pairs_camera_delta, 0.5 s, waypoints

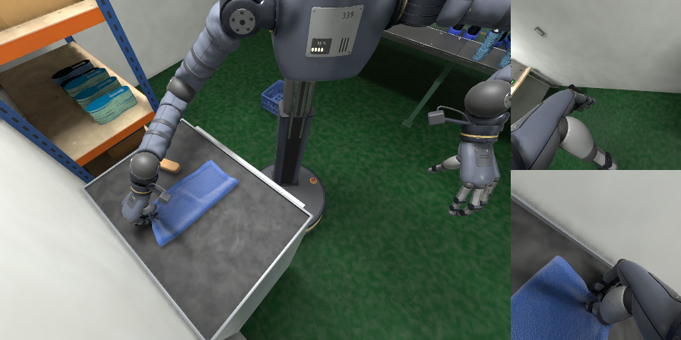R -339 160 753, 8 49 87, -70 65 -29, 3, tips 15 31 124, 22 49 125, 6 50 126, -13 47 122, -27 49 109. L 468 49 578, 3 54 84, -5 -84 54, 96, tips 15 12 123, 21 -106 124, 4 -106 125, -13 -107 122, -28 -104 102. Camera 727, -3 -54 -84

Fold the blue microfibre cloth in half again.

R: position x=+2 y=-9 z=-10 rotation rx=-0.5 ry=-0.1 rz=+0.1 grip=-3 thumb thumb_x=+6 thumb_y=+43 thumb_z=-21 index index_x=-3 index_y=-21 index_z=-11 middle middle_x=-1 middle_y=-14 middle_z=-7 ring ring_x=+0 ring_y=+0 ring_z=+0 little little_x=+0 little_y=+1 little_z=+0 | L: position x=-1 y=+1 z=+0 rotation rx=+0.1 ry=+0.0 rz=+0.0
